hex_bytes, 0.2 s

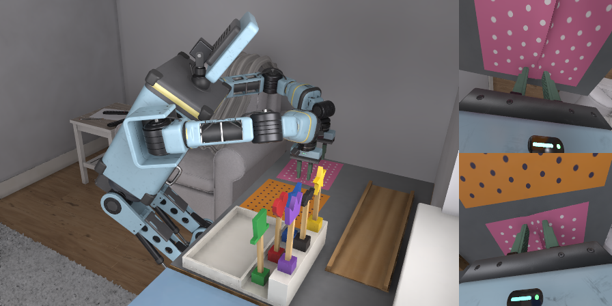R 299 749 1396, 0 100 1, -90 0 44, 28. L 392 748 1579, 1 100 1, -89 0 46, 28. Base. Camera 774, 1 42 91, 100 -1 0

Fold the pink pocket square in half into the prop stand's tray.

8077F48717F181881DBED7F67F887F7E87F2800BED800800800
